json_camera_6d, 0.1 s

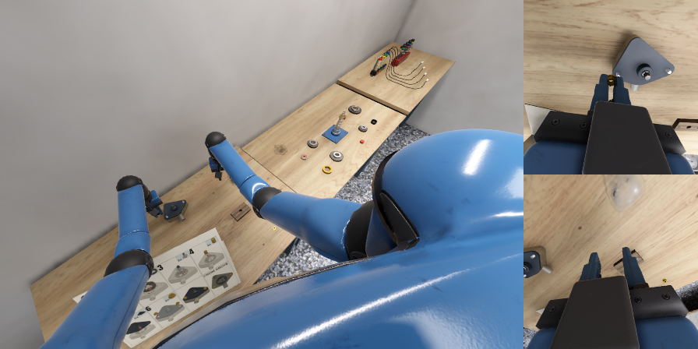R -170 6 915, 0 57 82, 97 -19 13, 37. L -461 169 873, 0 58 82, 80 -49 35, 12. Base. Head -28 55. Camera 910, 0 -57 -82
{"right": {"position": [-0.170, 0.006, 0.915], "rotation": [-0.235, -0.796, 0.558, 0.972, -0.193, 0.134], "gripper": 0.037}, "left": {"position": [-0.461, 0.169, 0.873], "rotation": [-0.600, -0.653, 0.462, 0.800, -0.489, 0.348], "gripper": 0.012}, "base": [0.000, 0.000, 0.000], "head": [-0.488, 0.959]}

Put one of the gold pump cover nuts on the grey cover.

{"right": {"position": [-0.170, 0.006, 0.915], "rotation": [-0.235, -0.796, 0.558, 0.972, -0.193, 0.134], "gripper": 0.037}, "left": {"position": [-0.447, 0.173, 0.886], "rotation": [-0.588, -0.661, 0.466, 0.809, -0.480, 0.339], "gripper": 0.000}, "base": [0.000, 0.000, 0.000], "head": [-0.486, 0.959]}
